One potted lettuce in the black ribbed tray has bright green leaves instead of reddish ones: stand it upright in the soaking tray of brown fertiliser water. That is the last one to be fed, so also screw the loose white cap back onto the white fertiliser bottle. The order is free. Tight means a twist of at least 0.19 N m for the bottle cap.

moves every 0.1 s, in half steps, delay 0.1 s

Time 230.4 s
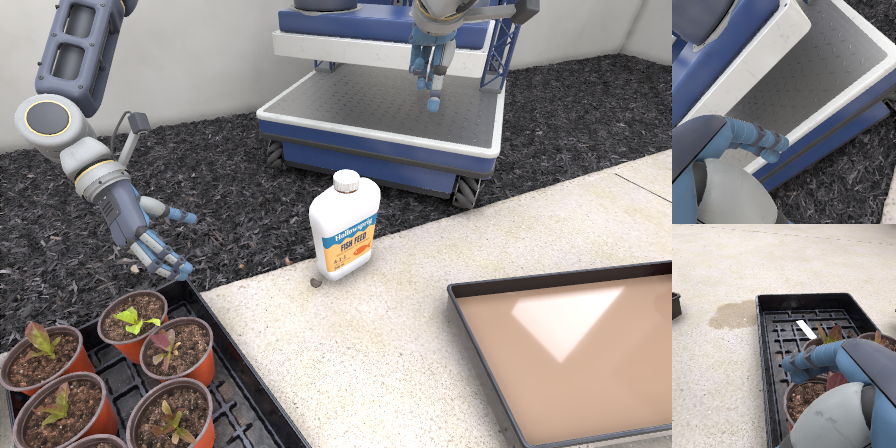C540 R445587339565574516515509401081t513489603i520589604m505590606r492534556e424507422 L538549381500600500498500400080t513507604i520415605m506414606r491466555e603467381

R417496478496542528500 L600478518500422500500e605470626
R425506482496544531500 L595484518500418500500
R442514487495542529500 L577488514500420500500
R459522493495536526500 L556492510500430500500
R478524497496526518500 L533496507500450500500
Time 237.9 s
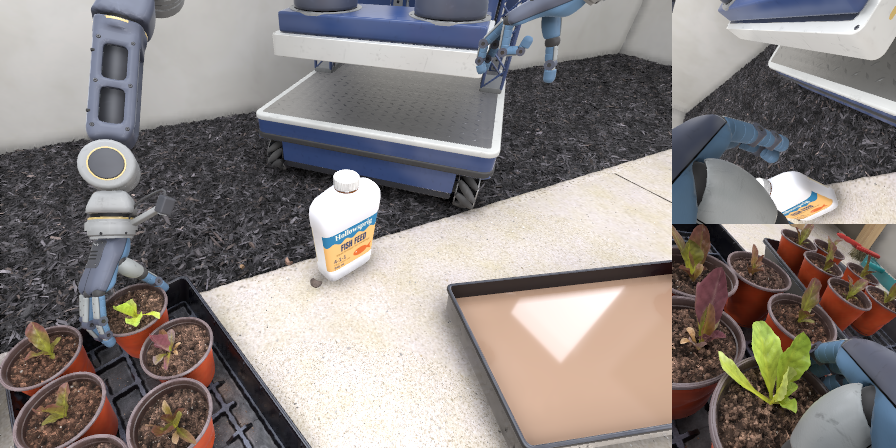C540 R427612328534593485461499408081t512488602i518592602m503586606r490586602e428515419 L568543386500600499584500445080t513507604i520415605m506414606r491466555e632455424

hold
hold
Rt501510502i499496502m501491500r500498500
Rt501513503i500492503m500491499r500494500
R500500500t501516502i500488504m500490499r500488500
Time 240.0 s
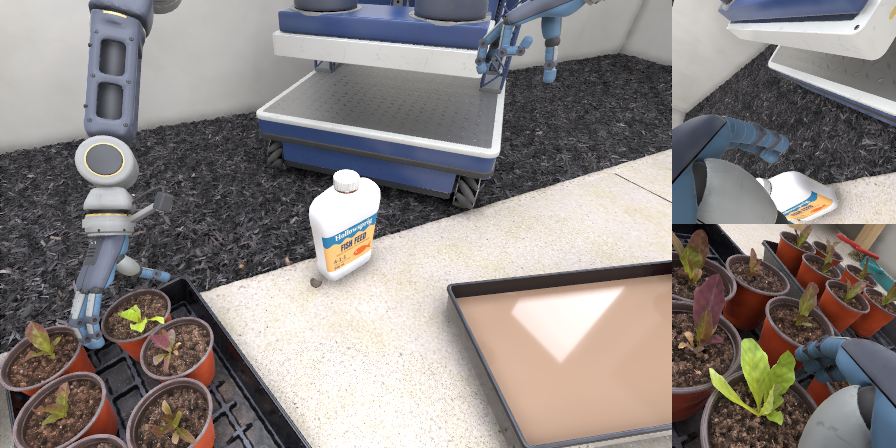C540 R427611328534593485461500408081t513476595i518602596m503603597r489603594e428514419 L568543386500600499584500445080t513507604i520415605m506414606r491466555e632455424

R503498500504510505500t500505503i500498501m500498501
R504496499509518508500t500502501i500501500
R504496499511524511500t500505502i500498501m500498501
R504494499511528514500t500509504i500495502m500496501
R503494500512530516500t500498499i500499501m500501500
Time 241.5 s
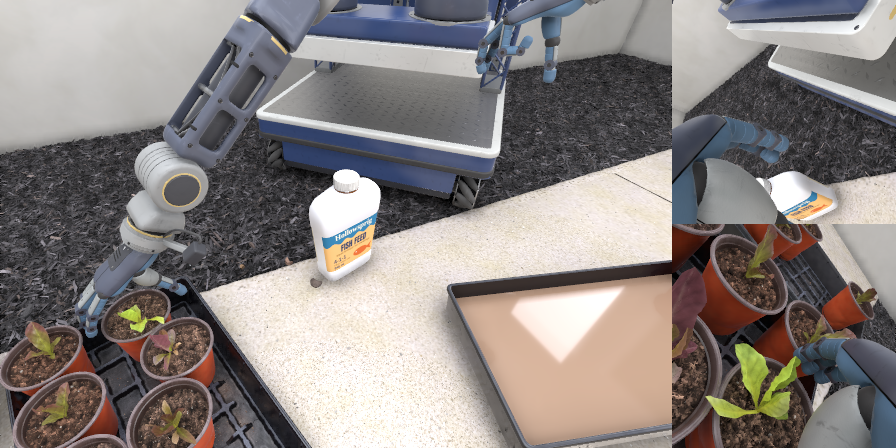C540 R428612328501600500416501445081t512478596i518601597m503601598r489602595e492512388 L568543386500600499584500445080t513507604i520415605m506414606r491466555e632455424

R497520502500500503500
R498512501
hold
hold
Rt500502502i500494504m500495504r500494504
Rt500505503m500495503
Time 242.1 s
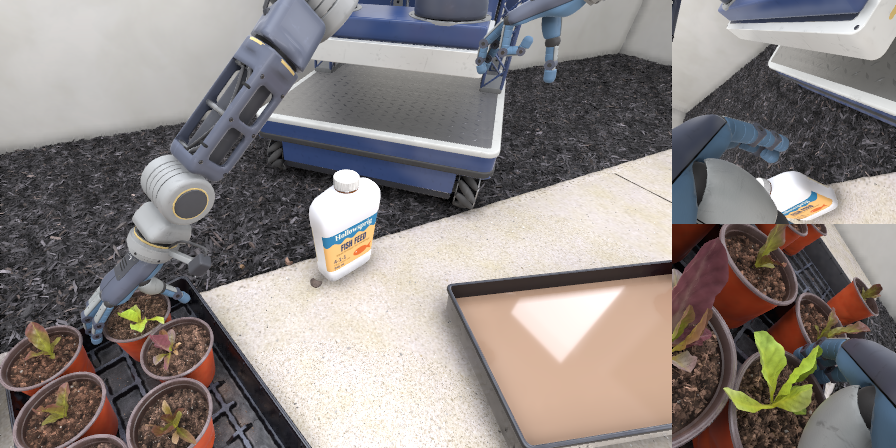C540 R428616328500600500416500445081t512478596i518601597m503601598r489602595e493519389 L568543386500600499584500446080t513507604i520415605m506414606r491466555e632455424

Ri500494504m500495503r500494503
Rt500504502i500499500m500494503r500494503
Rm500495503r500495503
Rm500495503
Rt500502501m500495502r500496502
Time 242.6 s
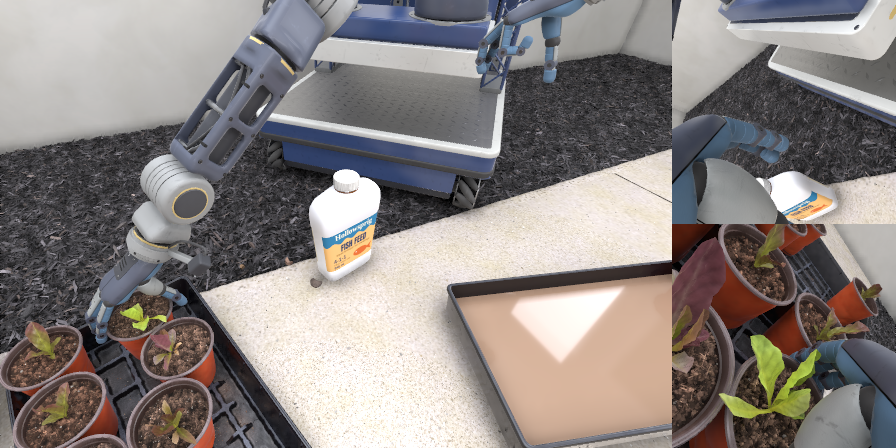C540 R428616328500600500416500445081t512483600i517596600m503593604r489593600e493518389 L568543386500600499584500445080t513507604i520415605m506414606r491466555e632455424

Rt500503502i500501500m500495501r500495501
Rt500504502m500494500r500495500
Rt500505503m500495500r500495500
Rt500504501i500498501m500499500r500499500
Rt500510503i500495502m500499501
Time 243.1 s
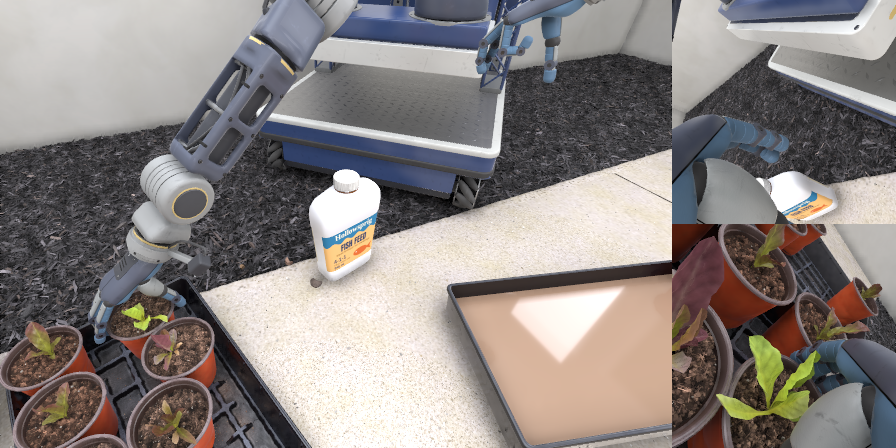C540 R428616328500600500416500445081t512485601i518597600m503587605r489587602e493518389 L568543386500600499584500445080t513507604i520415605m506414606r491466555e632455424

Rt500516504i500492503m500497501
Ri500493502m500495501r500498501
Rt500513503i500494502m500492501r501495501
Ri500495502
Rt499512503
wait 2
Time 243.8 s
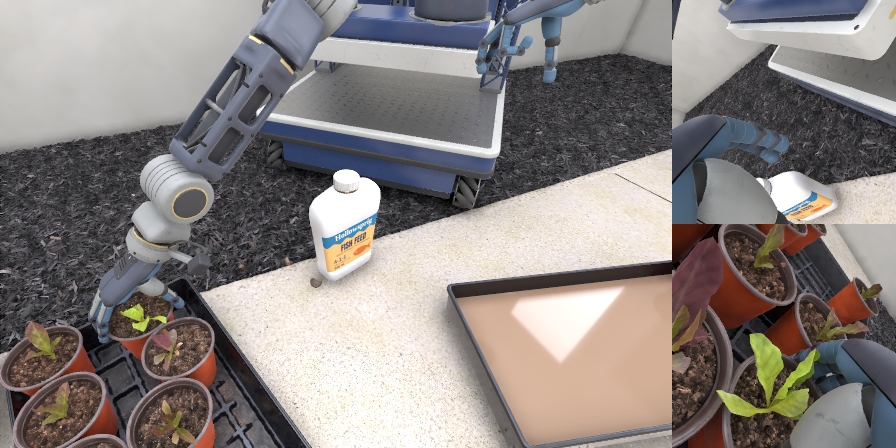C540 R428616328500600500416500445081t513487602i518592602m503588605r489587602e493518389 L568543386500600499584500445080t513507604i520415605m506414606r491466555e632455424

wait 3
R500502500
hold
R500500500
R500496500
R500492500
R500482500t498514503i500497501m500494501
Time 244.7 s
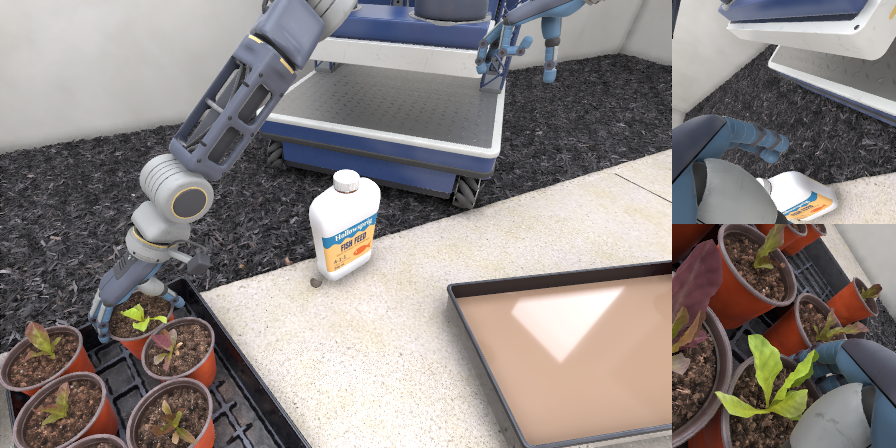C540 R428616328500600500416500445081t513487602i518592602m503588605r489587602e493518389 L568543386500600499584500445080t513507604i520415605m506414606r491466555e632455424

R500476500
R500478500
R500484500
R500490500t498512502m501493500r501495501
hold
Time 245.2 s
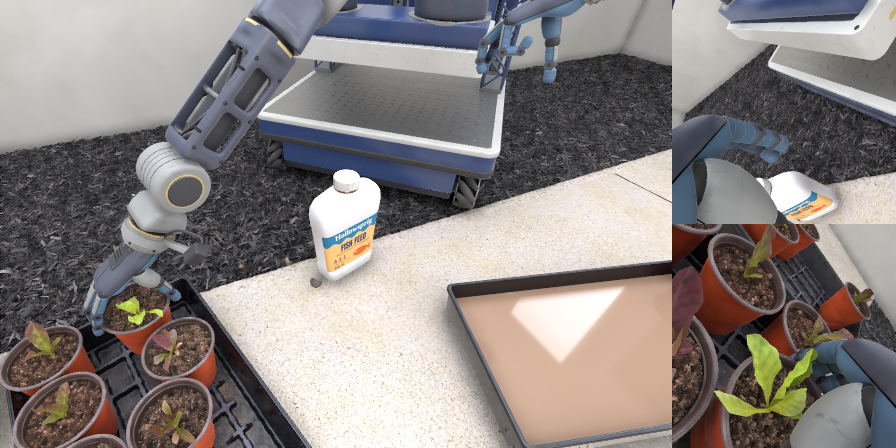C540 R428611328500600500416500445081t513488603i518593602m503588605r489588602e493513388 L568543386500600499584500445080t513507604i520415605m506414606r491466555e632455424

hold
R500490500t497510502i499495502m500491501
R500478503
R503454513500498500500
R507432525500494500500
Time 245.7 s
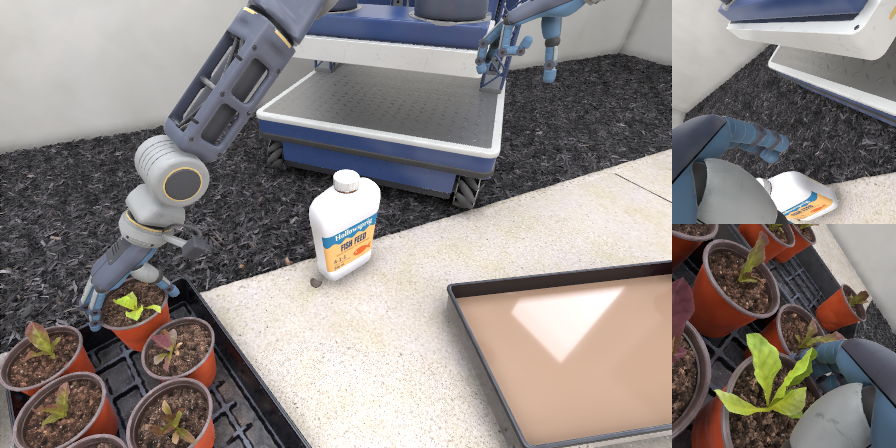C540 R428608329500600500416500445081t513489603i517593602m503589605r489588602e493510388 L568543386500600499584500445080t513507604i520415605m506414606r491466555e632455424

R522424531500486500500
R542424531502476499500
R560428525502466499500t496511502m501492501r501494501
R578438518500456500500
R591450513500452500500
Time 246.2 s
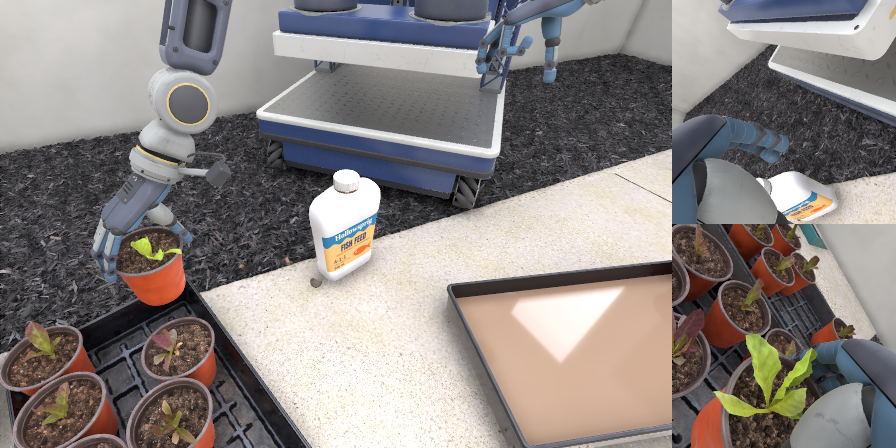C540 R439588336500600500430500428081t512488603i517593602m503588605r489587602e478475392 L568543386500600499584500446080t513507604i520415605m506414606r491466555e632455424

R599458507500454500500
R602470504500458497500
R605478502500460497500
R606484499500460500500
R606488496500462500500
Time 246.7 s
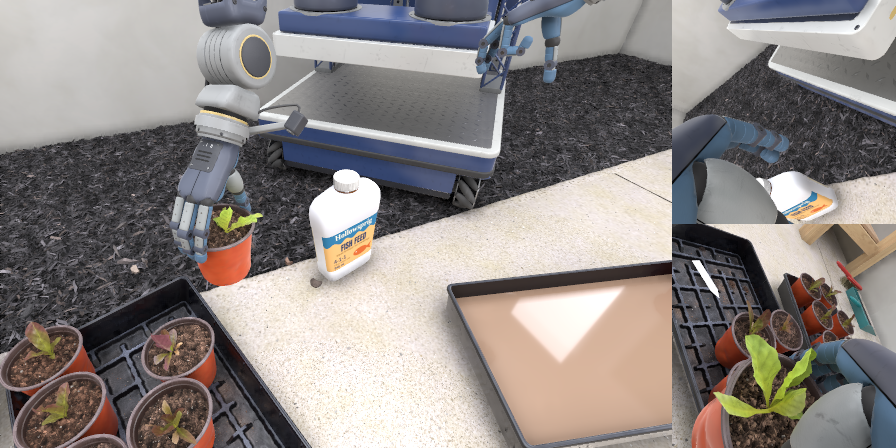C540 R467579337500600500466500406081t512488603i517593602m504588605r489587602e474461398 L568543386500600499584500445080t513507604i520415605m506414606r491466555e632455424

R605496495500464500500t497510502
R608500492500464500500
R608502492502464499500
R607504491500466500500
R605508489500466500500
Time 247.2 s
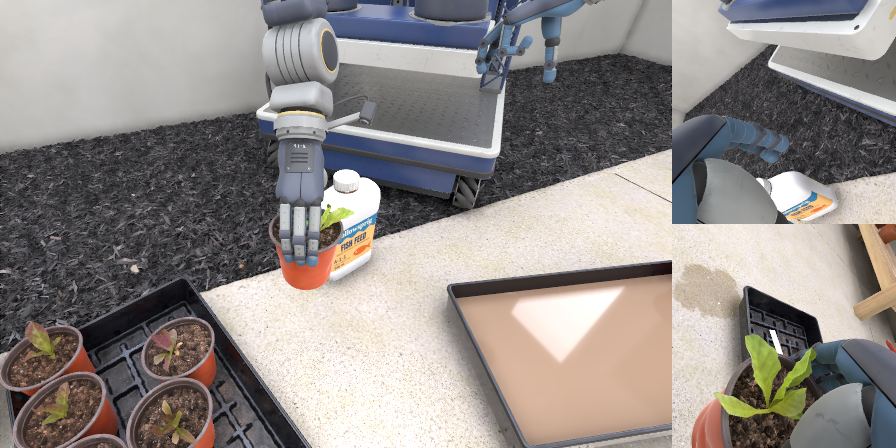C540 R496579335500600500500500400081t512488602i517593602m504588605r489587602e482460397 L568543386500600499584500445080t513507604i520415605m506414606r491466555e632455424

R605510489500466500500
R605514489499466498500t498510502i500496501m500492501r501495502
R604518490499466498500
R603518489500466500500
R604520488500466500500
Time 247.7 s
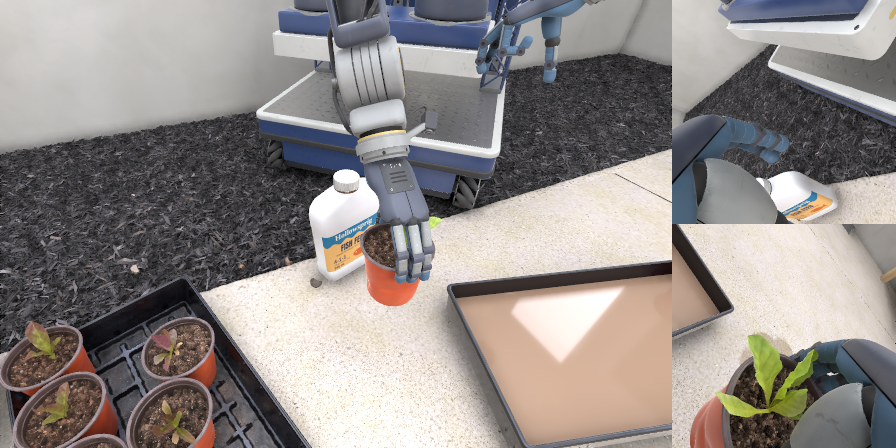C540 R525583332500600500532500405081t512488602i518592602m503588605r489588602e493466393 L568543386500600499584500445080t513507604i520415605m506414606r491466555e632455424

R604526488500464500500
R601528487500462500500
R599532487499462498500
R599536487499460498500
R595540489500456500500
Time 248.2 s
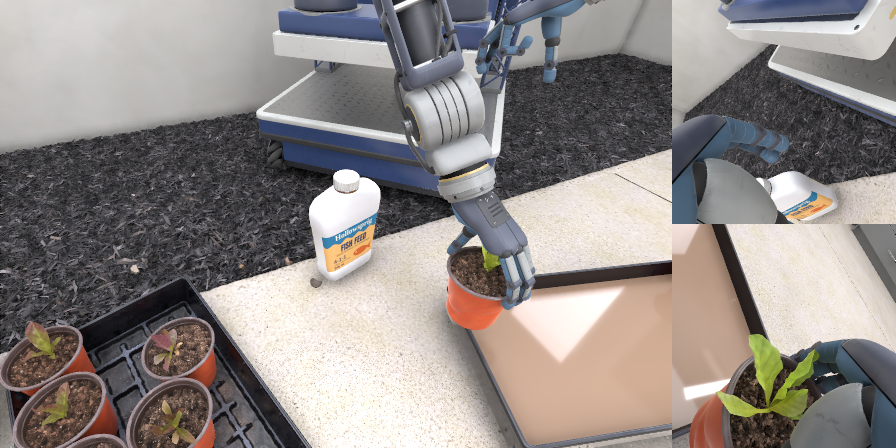C540 R553592328500600500564500423081t512488603i518592602m503588605r489588602e503481389 L568543386500600499584500445080t513507604i520415605m506414606r491466555e632455424

R591544490500454500500
R579552492499456498500
R566556494497460500500
R546560497497468500500
R524560502499482498500t499510502
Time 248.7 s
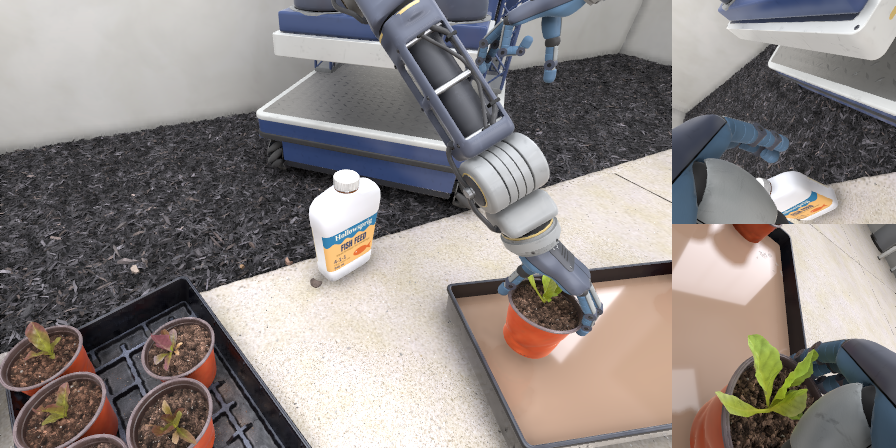C540 R576608326500600500590500457081t512488603i518592602m503588605r489588602e513517391 L568543386500600499584500445080t513507604i520415605m506414606r491466555e632455424

R508550501499492498500
R503532500
R502520499
R499512498
R500506500
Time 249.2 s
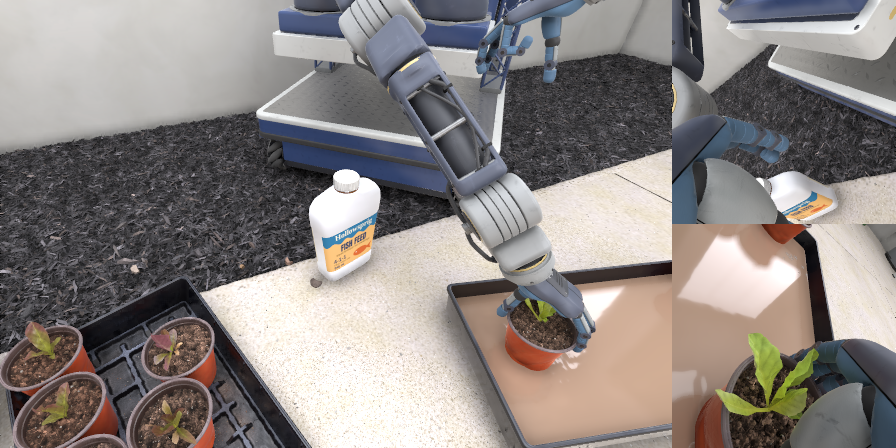C540 R577617326501600500592499461081t513489603i518593601m503588605r489588602e518529395 L568543386500600499584500445080t513507604i520415605m506414606r491466555e632455424

hold
hold
hold
Rt498505501i500498501m500495501r501497501
Rt500501500i500499500m500499500r500499500
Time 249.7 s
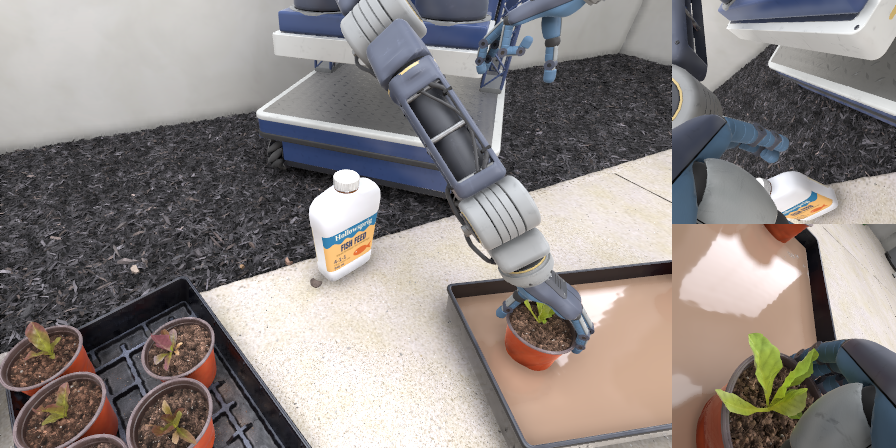C540 R577617326501600499592499460081t513489603i518593601m503588605r489588602e518531396 L568543386500600499584500445080t513507604i520415605m506414606r491466555e632455424

Rt500498500i500502499m500502500r500502500
Rt500496499i500504498m500504499r500504499
Rt500493497i500510493m500509495r500506497
Rt499487492i500514490m500510493r500514491
R500500500t502490493i500509493m500510493r500511493
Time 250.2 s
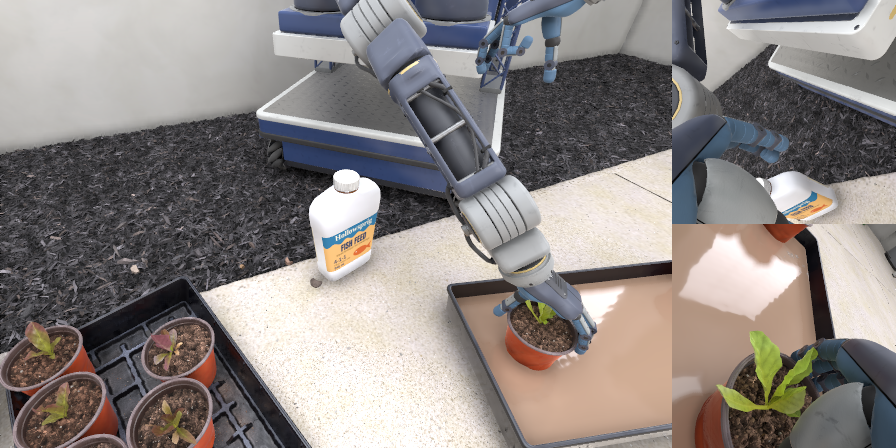C540 R577617326501600499592499460081t514482600i518600597m503595602r489593600e518531396 L568543386500600499584500445080t513507604i520415605m506414606r491466555e632455424

Rt501495496i500502499
Rt499500499i500496504
Rm500501500
hold
hold
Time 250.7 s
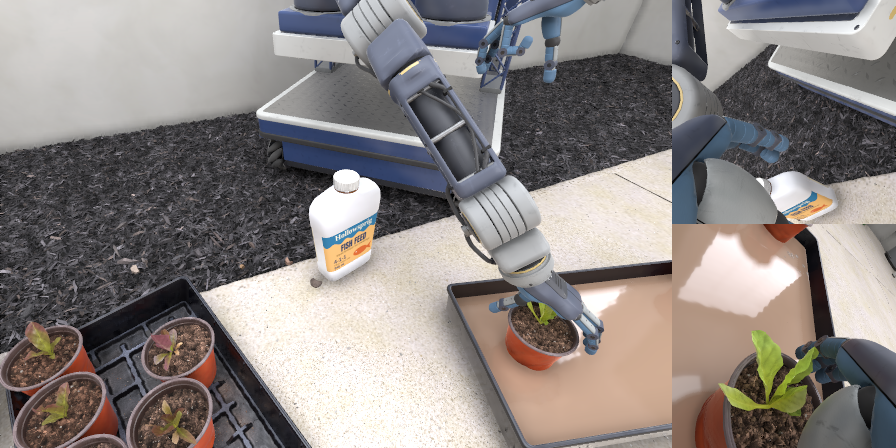C540 R577617326501600499592499460081t513476595i518603596m503603597r489603594e519531396 L568543386500600499584500445080t513507604i520415605m506414606r491466555e632455424

hold
hold
hold
hold
hold
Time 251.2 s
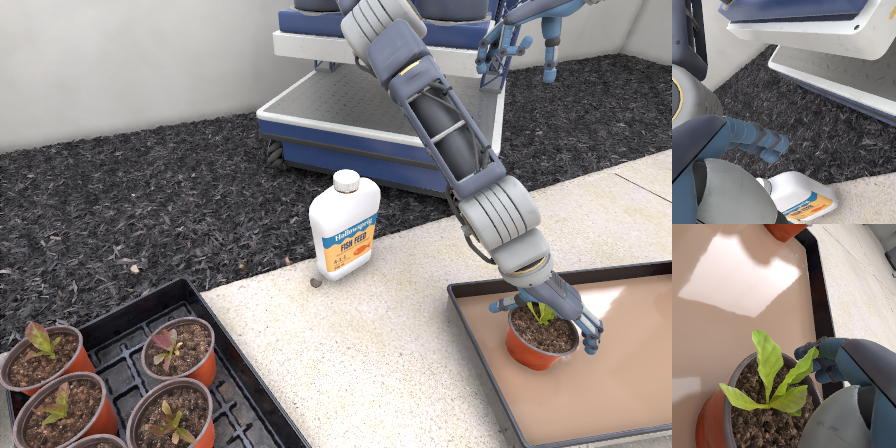C540 R577617326501600499592499460081t513476595i518602596m503603597r489603594e519531396 L568543386500600499584500445080t513507604i520415605m506414606r491466555e632455424

R500498500
R500492500
R500482500
R502466499
R501444502
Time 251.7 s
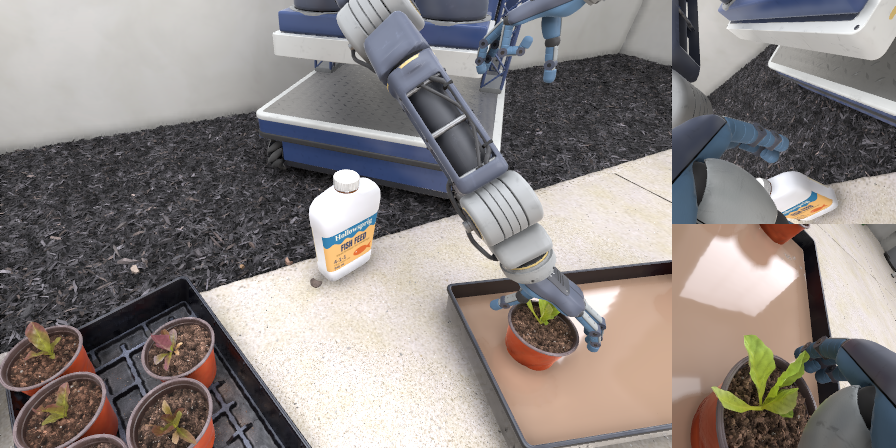C540 R577615326501600499592499460081t513476595i518602596m503603597r489603594e517528395 L568543386500600499584500445080t513507604i520415605m506414606r491466555e632455424

R498424501
R498410507
R497410512501500502500
R492420519
R492436522
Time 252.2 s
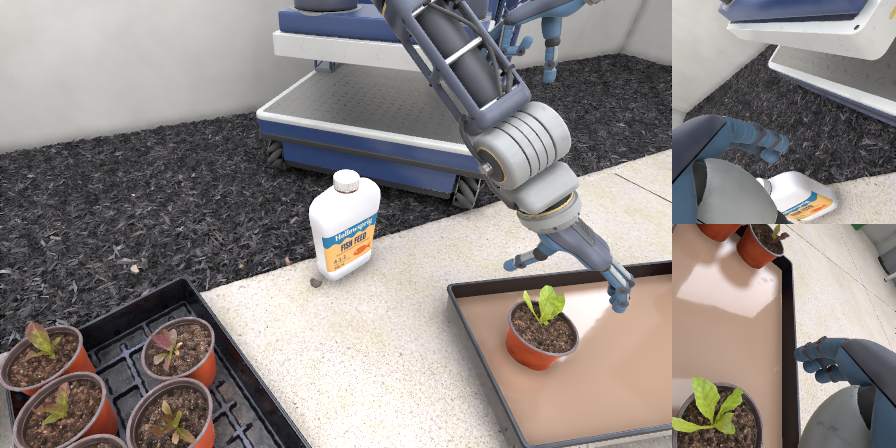C540 R576591329500600500592500460081t513476595i518602596m503603597r489603594e508499388 L568543386500600499584500445080t513507604i520415605m506414606r491466555e632455424

R492456516
R497476510
R500490503
hold
hold
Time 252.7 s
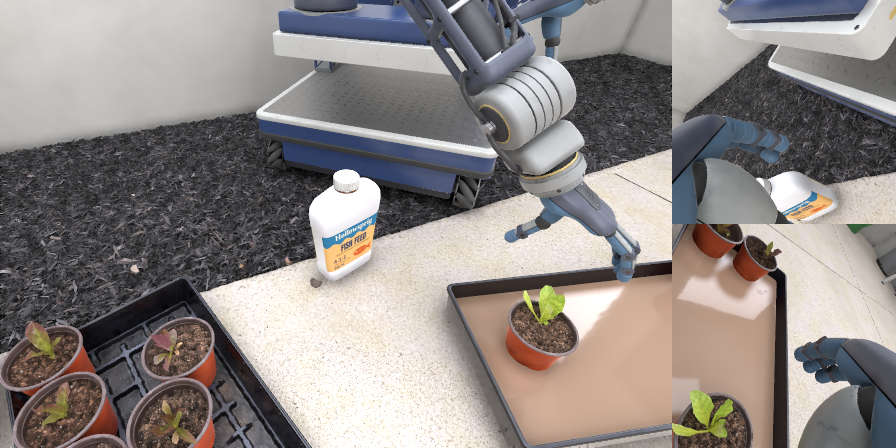C540 R575585331500600500592500460081t513476595i518602596m503603597r489603594e506492388 L568543386500600499584500445080t513507604i520415605m506414606r491466555e632455424

hold
hold
hold
hold
hold
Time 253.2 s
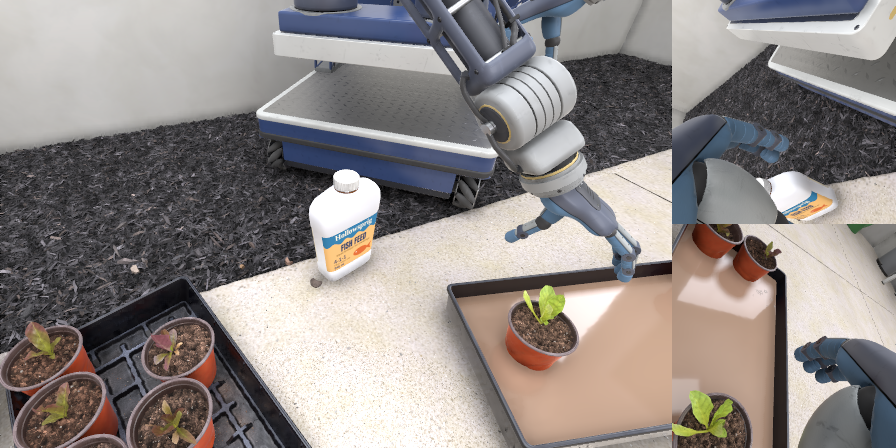C540 R575585331500600500592500460081t513476595i518602596m503603597r489603594e506492388 L568543386500600499584500445080t513507604i520415605m506414606r491466555e632455424

hold
hold
hold
hold
hold
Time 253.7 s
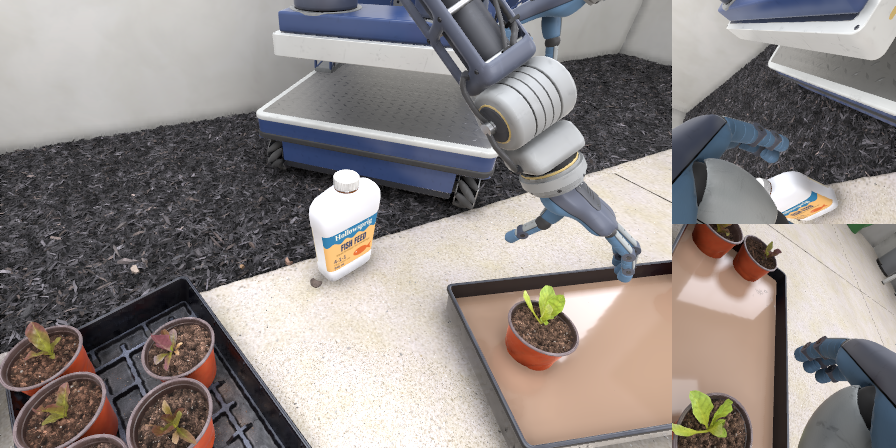C540 R575585331500600500592500460081t513476595i518602596m503603597r489603594e506492388 L568543386500600499584500445080t513507604i520415605m506414606r491466555e632455424

hold
hold
hold
hold
hold
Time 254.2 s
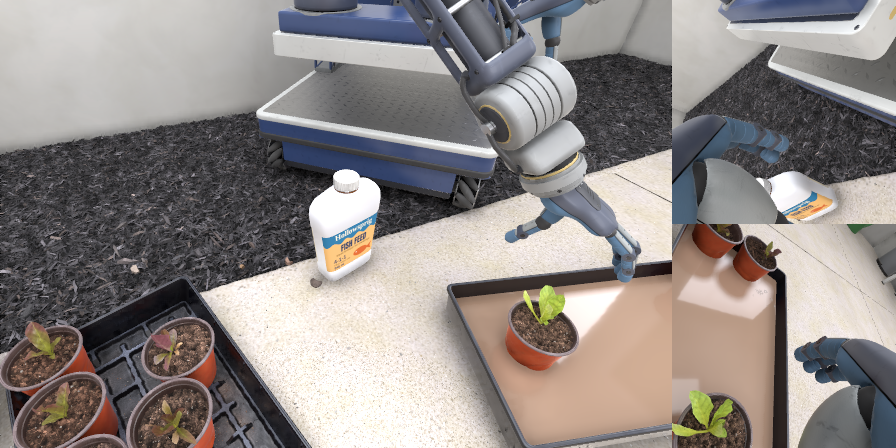C540 R575585331500600500592500460081t513476595i518602596m503603597r489603594e506492388 L568543386500600499584500445080t513507604i520415605m506414606r491466555e632455424

done
